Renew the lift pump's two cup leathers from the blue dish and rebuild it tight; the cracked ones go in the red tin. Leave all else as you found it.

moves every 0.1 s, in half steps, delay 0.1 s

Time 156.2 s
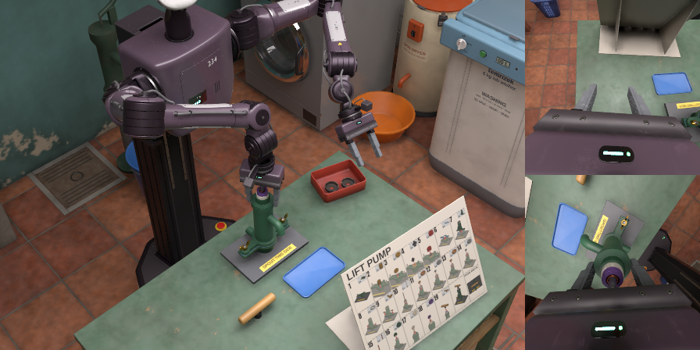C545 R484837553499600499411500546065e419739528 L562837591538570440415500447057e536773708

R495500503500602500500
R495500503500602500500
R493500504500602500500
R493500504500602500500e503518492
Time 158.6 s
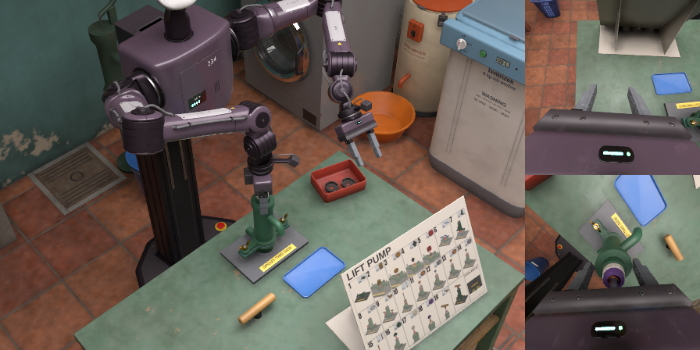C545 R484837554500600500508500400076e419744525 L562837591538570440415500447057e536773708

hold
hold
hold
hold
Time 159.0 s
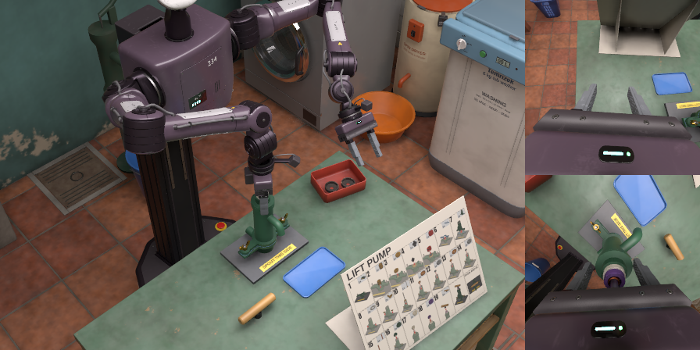C545 R484837553500600500508500400076e419744525 L562837591538570440415500447057e536773708

hold
R496498502500472500500e499492503
R496498500500440500500
R497500499500418500500e502484508
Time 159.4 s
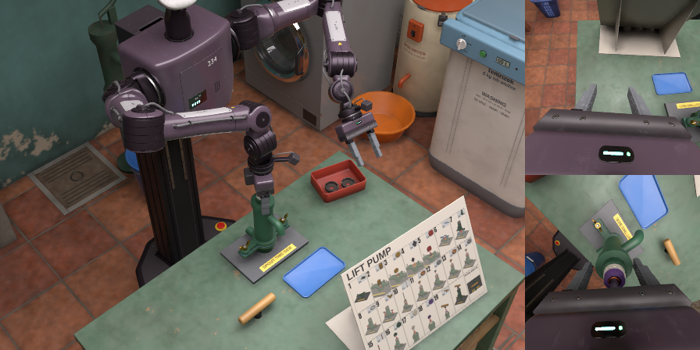C545 R483837553500600500530500405076e419743525 L562837591538570440415500447057e536773708

R498500501502408499500
R498498501500404500500
R496498500500402500500e504480513
R496498500500400500500
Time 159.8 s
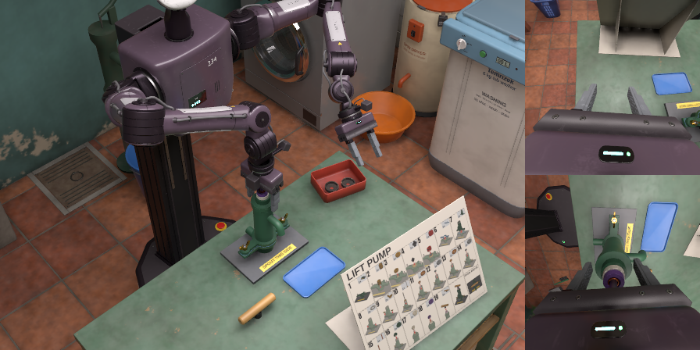C545 R483837553500600501586501450076e419739528 L562837591538570440415500447057e536773708

R497498499499402498500
R498500501500402500500e505480515
R497500499500402500500
R497498499500402500500
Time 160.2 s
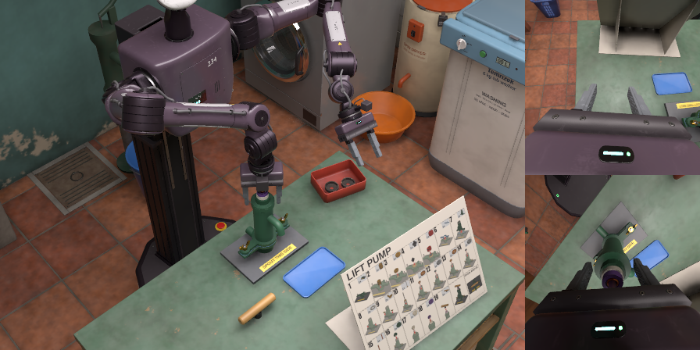C545 R484837553500600500597500523076e419734531 L562837591538570440415500447057e536773708

R496498500500402500500e506478517
R496500502502402499500
R497498499502402499500e503496505
R496498500500402500500
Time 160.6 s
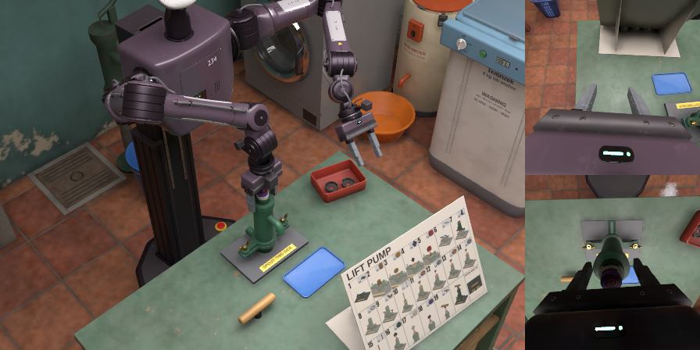C545 R483837553499600501555500584076e420731533 L562837591538570440415500447057e536773708

R497498499500402500500e504502500
R498500501500402500500
R496500502500402500500e505500502
R496498500500402500500e500506496
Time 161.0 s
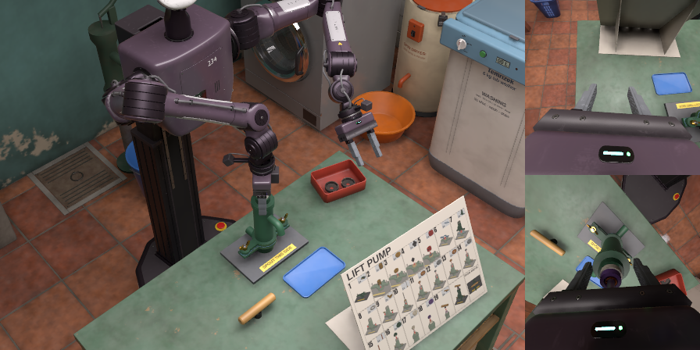C545 R484837553499600500482500598076e420730534 L562837591538570440415500447057e536773708

R497498499502402499500
R497500499502402499500e502502499
R496500500500402500500
R496500500500402500500e504502500
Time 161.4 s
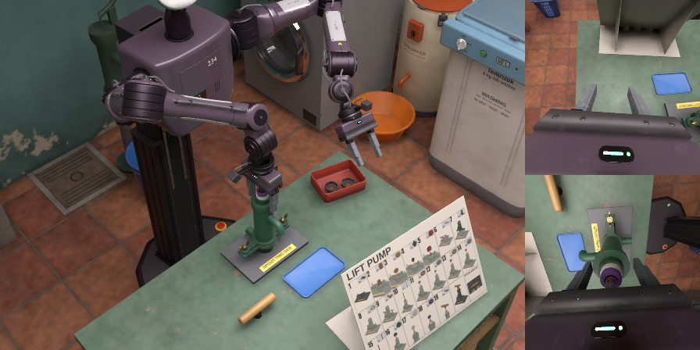C545 R483837553499600500420500560076e420730534 L562837591538570440415500447057e536773708

R498498501500404500500e503506496
R498498501500414500500
R497498499500430500473
R497498499500456500500
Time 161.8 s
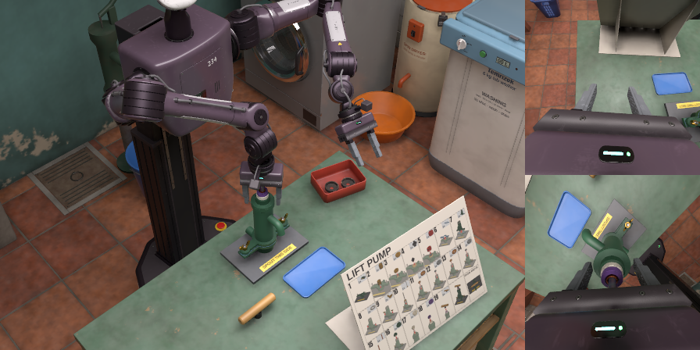C545 R483837553500600500400500498076e420729535 L562837591538570440415500447057e536773708

R497500499500482500500
hold
hold
R496498502499500498500
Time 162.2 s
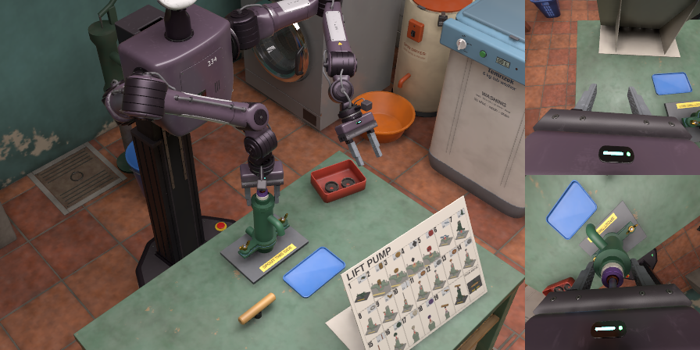C545 R484837553500600499400499490065e420729535 L562837591538570440415500447057e536773708

hold
hold
hold
R496498502502530499500
R496498502502562499500
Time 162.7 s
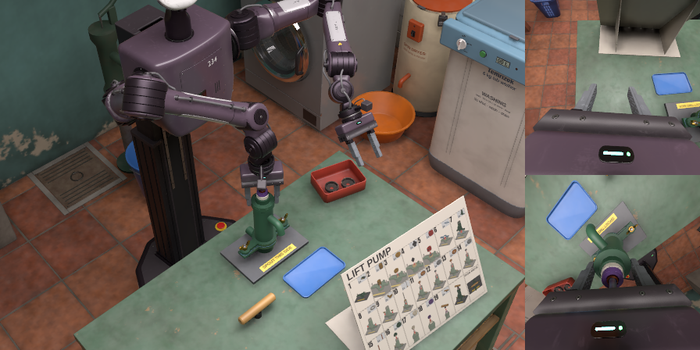C545 R484837553500600499400500493065e420730535 L562837591538570440415500447057e536773708

R496498500502582499500
R496498500499596498500
R496498500499602498500e502520486
R494498501499602498500
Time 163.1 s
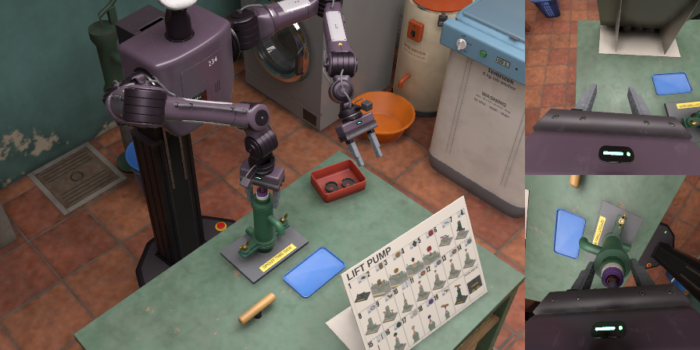C545 R484837553499600500417500555065e420734531 L562837591538570440415500447057e536773708

R494498501499602498500
R493498504499602498500
R493498504499602498500e501520488
R493498504500602500500e505518491
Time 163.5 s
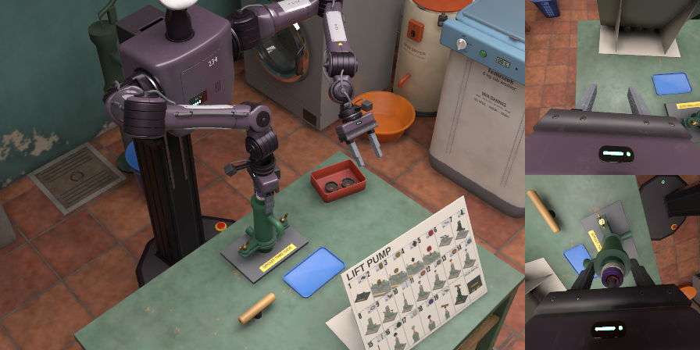C545 R484837553500600500479500598065e419738528 L562838591538570440415500447057e536773708

R491498504500602500500e504520489
R492498506500602500500e505520491
R492498506501600502500
R492498506501600502500
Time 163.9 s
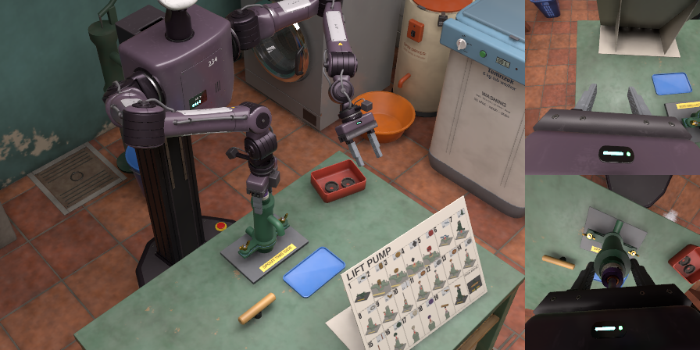C545 R484837552500600500554500584065e419743526 L562838591538570440415500447057e536773708

R493498508501602502500e506516495
R493498508501602502500e506498504
R493498508503602501500e505500502
R495498509503602501500e503508496
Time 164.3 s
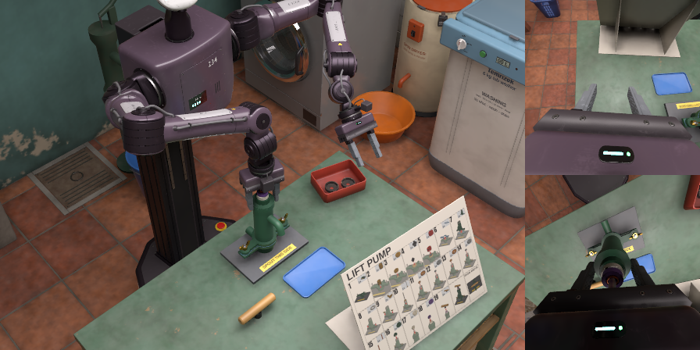C545 R484837552500600500597500522065e419744525 L562837591538570440415500447057e536773708

R495498509502600499500e504500503
R495498509502600499500e503502501
R497498508502602499500e503508496
R497498508502602499500e503498501
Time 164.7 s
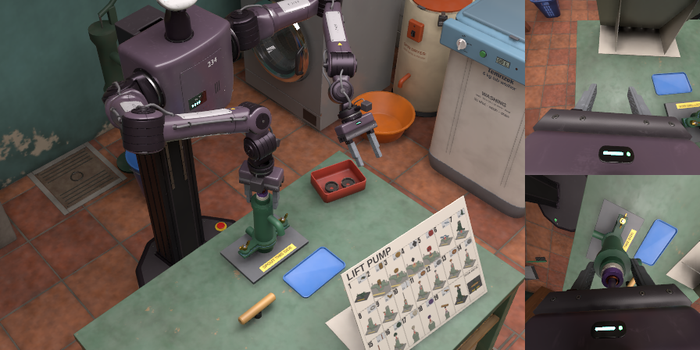C545 R483837552500600500585500448065e419744525 L562837591538570440415500447057e536773708

R497498508502600499500
R499498507502598499500e503510496
R499498507501588497500e503494505
R499498507501574497511
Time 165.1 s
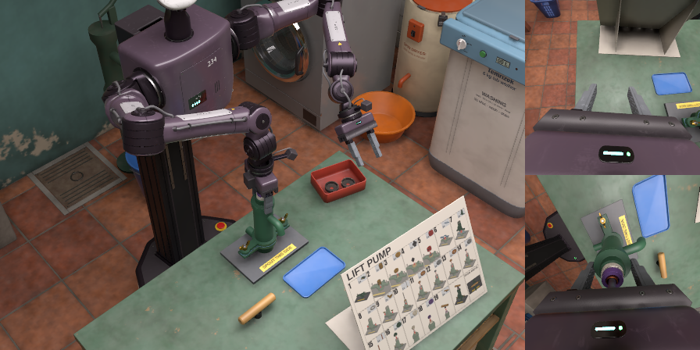C545 R483838553500600500527500404065e418744525 L562837591538570440415500447057e536773708

R501498506500546500500
R500498504500520500500
hold
hold
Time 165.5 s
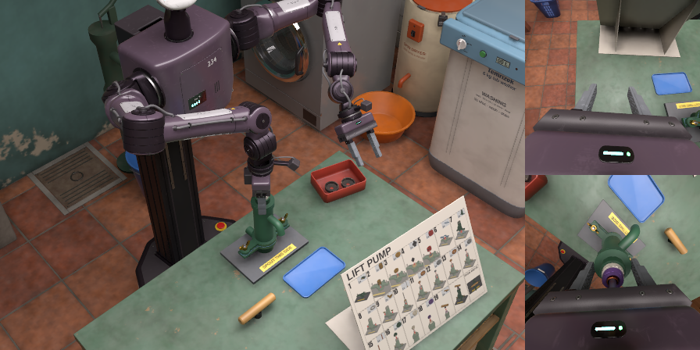C545 R483837553500600500498500400076e419744525 L562837591538570440415500447057e536773708

hold
hold
hold
hold
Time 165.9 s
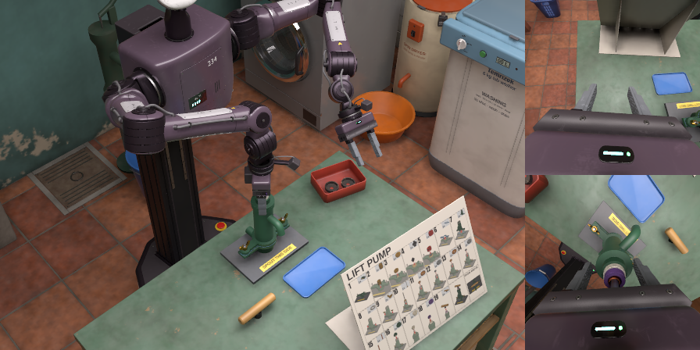C545 R484837553500600500498500400076e419745525 L562837591538570440415500447057e536773708

hold
R496498502500470500500e503490505
R496498502500438500500
R498498501500418500500
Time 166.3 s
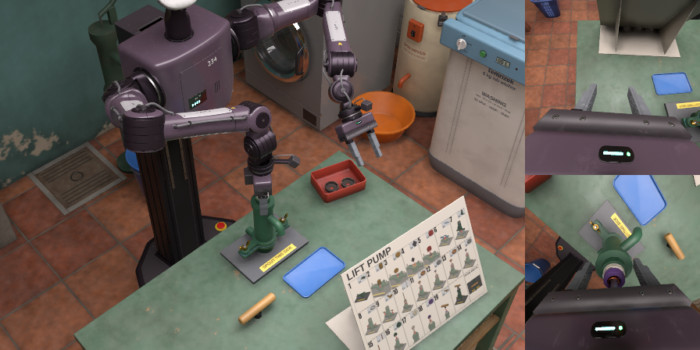C545 R483837553500600500521500402076e419743526 L562837591538570440415500447057e536773708

R497500499500406500500e503482510
R497500499500400500500
R496498502500400500500
R496498502502400499500e502480513
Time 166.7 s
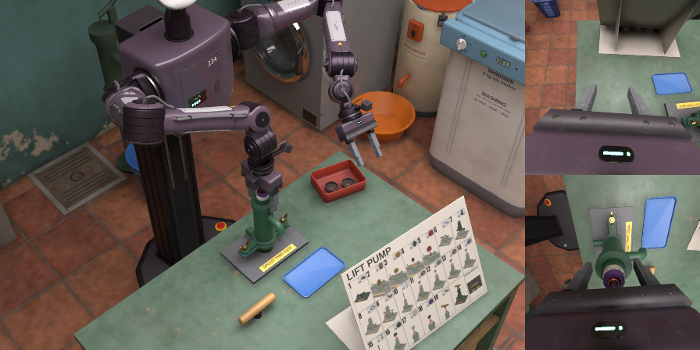C545 R484837553500600500582500443076e419739528 L562837591538570440415500447057e536773708

R497500499502400499500
R497498499500400500500
R497498499499400498500e504478518
R497498499499400498500
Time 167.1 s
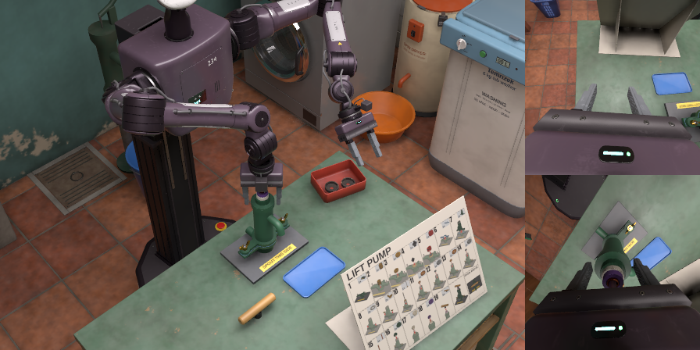C545 R484837553500600501599500516076e419734531 L562837591538570440415500447057e536773708

R496498500500398500500
R496500500500400500500
R497500499500400500500e506498504
R498498501500400500500
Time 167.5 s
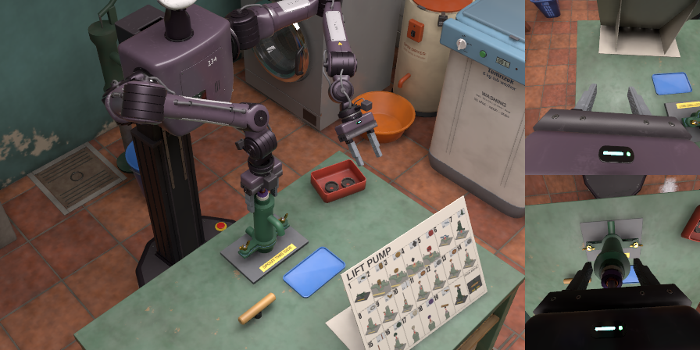C545 R483837553499600500559500581076e420731533 L562837591538570440415500447057e536773708

R498498501500400500500e504504498
R496498500500400500500
R496500500500400500500e501504497
R497500499500400500500
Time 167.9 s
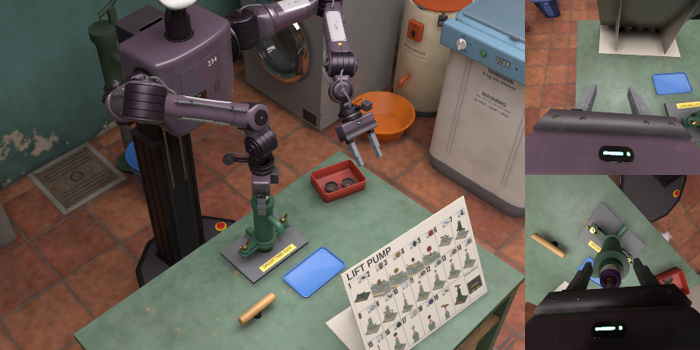C545 R483837553499600500486500599076e420731534 L562837591538570440415500447057e536773708

R497500499502400499500e503502501
R498498501500400500500e502502499
R496498502500400500500
R497498499500400500500e504502498
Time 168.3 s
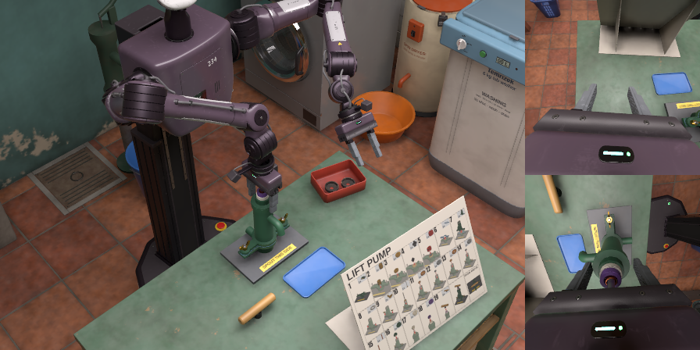C545 R483837553500600500421500561076e420730534 L562837591538570440415500447057e536773708

R497498499500402500500
R497500499500412500500e504502498
R496500500500428500473e503508496
R496500500500456500500
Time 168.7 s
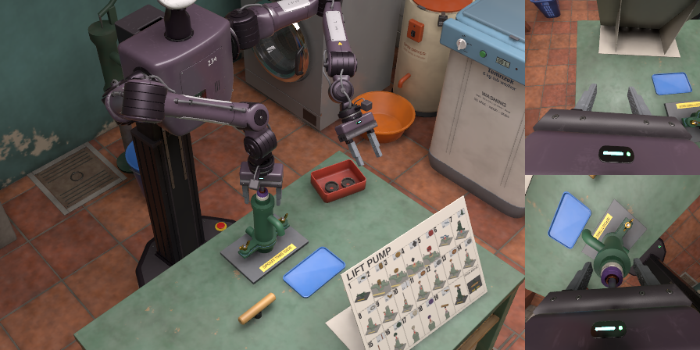C545 R483838553500600499400500499076e420731534 L562837591538570440415500447057e536773708

R498498501500480500500
R498498501
hold
hold
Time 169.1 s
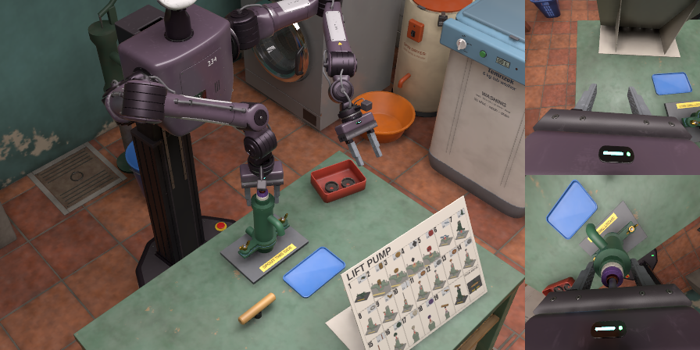C545 R484837553500600499401500490064e420731534 L562837591538570440415500447057e536773708

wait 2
R496498500500530500500
R496500500500562500500
R496500500500584500500
R496500500500596500500
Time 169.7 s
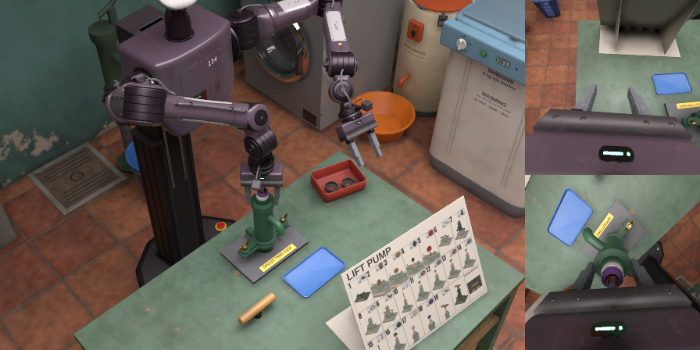C545 R484837553500600499402500521064e420733532 L562837591538570440415500447057e536773708

R496500500500598500500
R494500501500600500500
R494500501500602500500e501518488
R492500502500602500500
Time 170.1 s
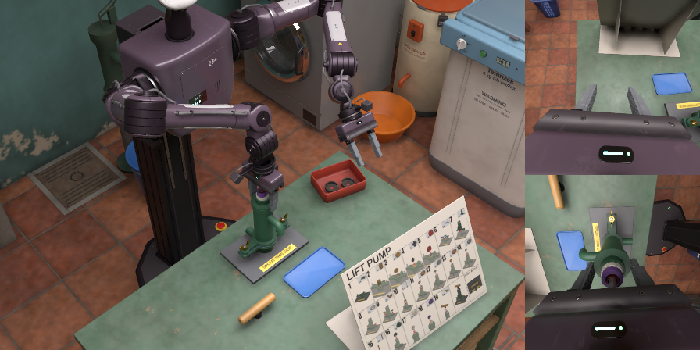C545 R484838553499600500444500583064e420738528 L562837591538570440415500447057e536773708

R492498502500600500500
R491498504500600500500
R491498504500600500500e503518492
R492498506500600500500e506516495
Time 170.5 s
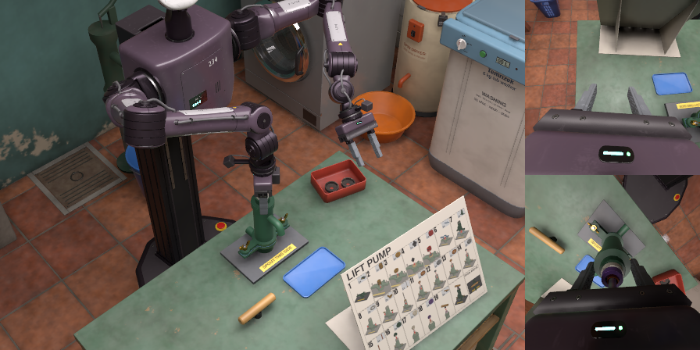C545 R484838553500600500519500598064e419742526 L562838591538570440415500447057e536773708

R492498506501600502500e505518493
R492498506501600502500e504502500
R493498508501600502500e505498502
R493498508501600502500e505510497
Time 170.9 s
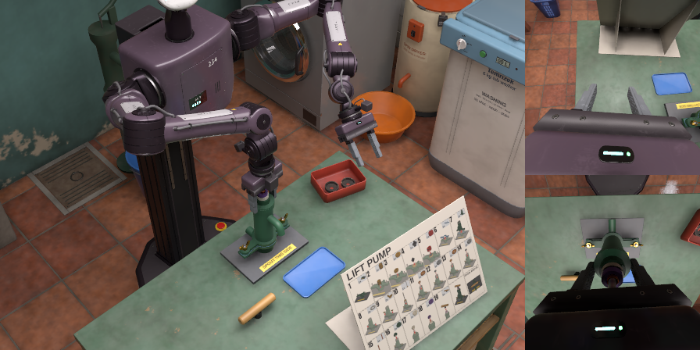C545 R484838552500600500582500557064e419744525 L562837591538570440415500447057e536773708

R494498510503600501500e504504500
R494498510503598501500e504498503
R495498509502598499500e504506498
R496498511502600499500e504504500
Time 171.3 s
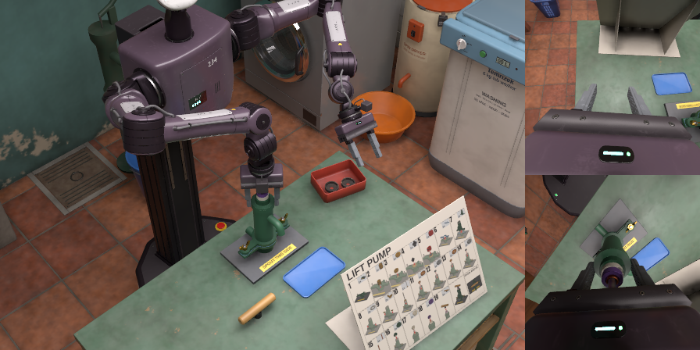C545 R483838552500600500599500484064e419745525 L562837591538570440415500447057e536773708

R498498510502600499500e504498503
R498498510502600499500e504506498
R500498509502600499500e502502499
R500498509501598497500e502496504
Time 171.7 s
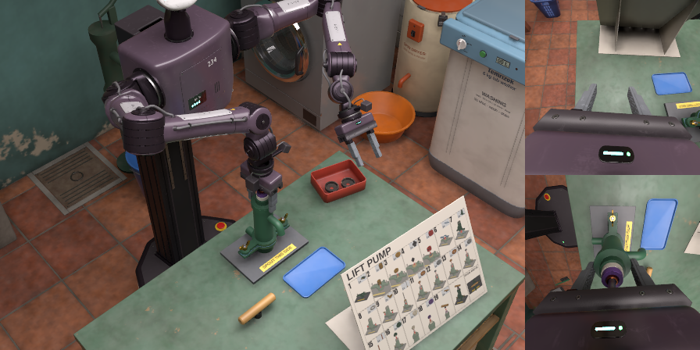C545 R483838552500600500559500419064e419744525 L562837591538570440415500447057e536773708

R499498507501586497500e502504499
R501498506501570497512
R501498506499544498500
R501498506499520498500
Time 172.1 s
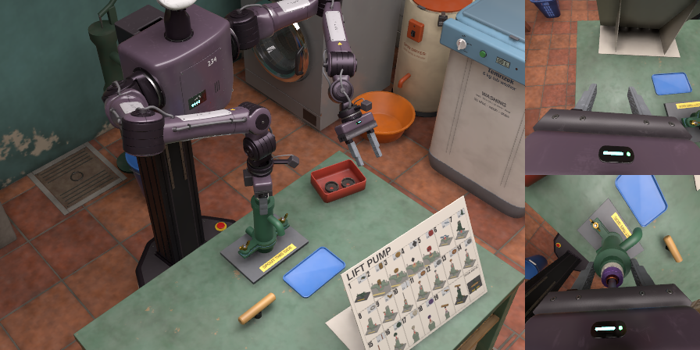C545 R483838553500600500502500400064e419746524 L562837591538570440415500447057e536773708

hold
hold
hold
hold
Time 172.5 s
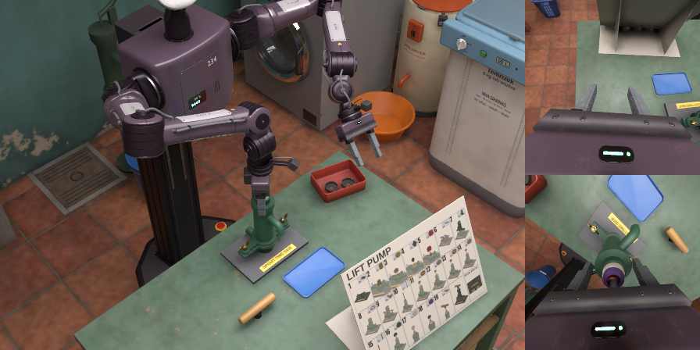C545 R483838553500600500497500400076e419746524 L562837591538570440415500447057e536773708

hold
hold
hold
R497500499500470500500
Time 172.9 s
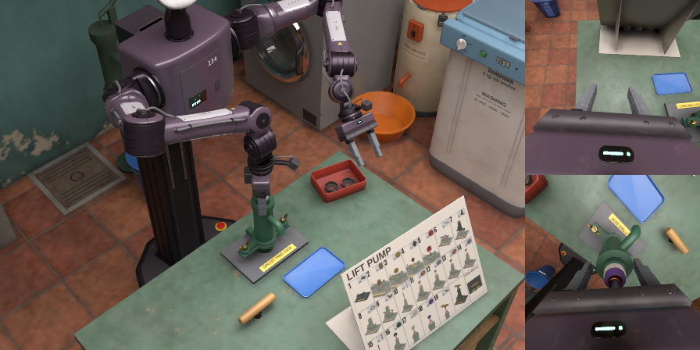C545 R483838553501600500498500400076e419746524 L562837591538570440415500447057e536773708

R497500499500438500500e504488507
R498498501500418500500
R496498502500404500500
R496498502500400500500e503482512
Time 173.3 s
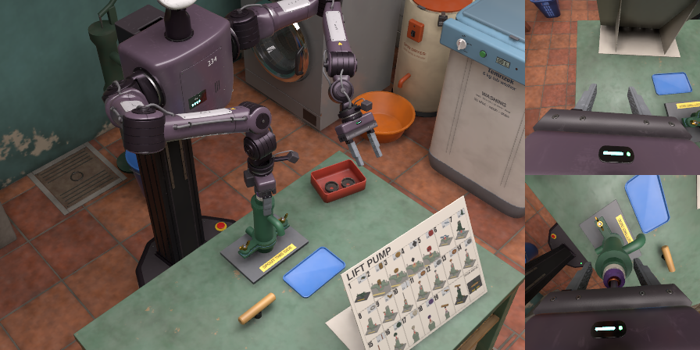C545 R484838553500600500546500411076e419743525 L562837591538570440415500447057e536773708

R496500500500400500500
R497498499500400500500e504480513
R497498499500400500500
R497498499500400500500
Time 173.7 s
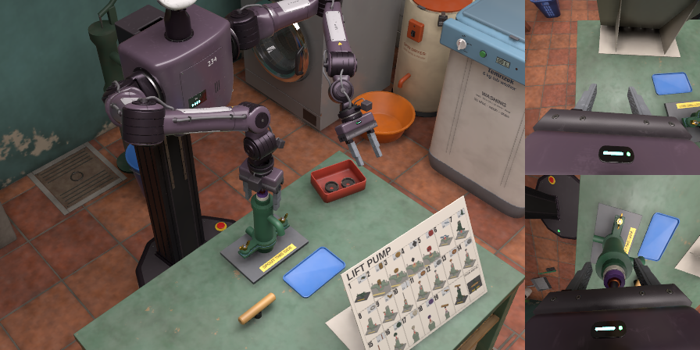C545 R483838553500600500595500469076e419738528 L562837591538570440415500447057e536773708

R497500499500400500500e505480515
R497500499500398500500
R496498500500400500500
R496498500500400500500e506478517
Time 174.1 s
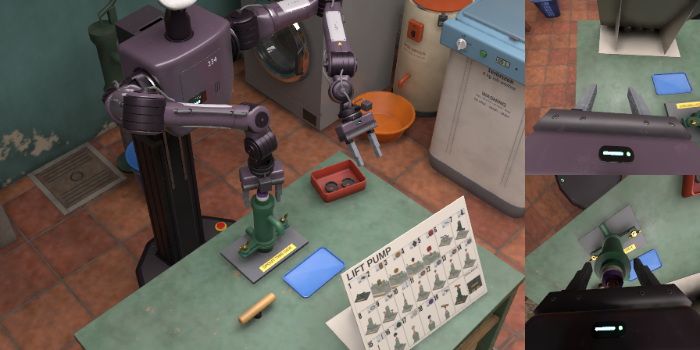C545 R484838553499600500590500544076e420734531 L562837591538570440415500447057e536773708

R498498501500400500500
R498498501500400500500e504494505
R496500500502400499500
R497500499502400499500e503502501
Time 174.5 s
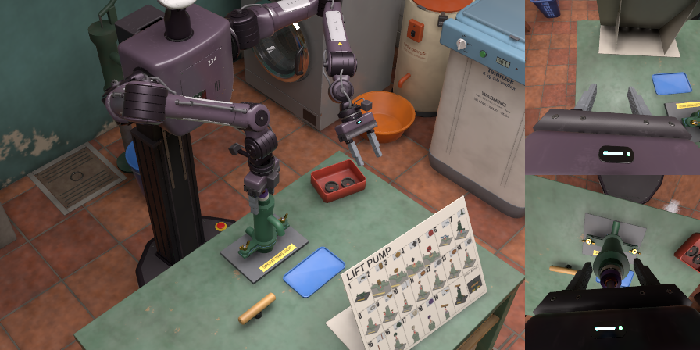C545 R484838554499600500533500594076e420731533 L562837591538570440415500447057e536773708

R497500499500398500500e504502500
R497498499500400500500
R496498500500400500500e503502501
R496498502500400500500
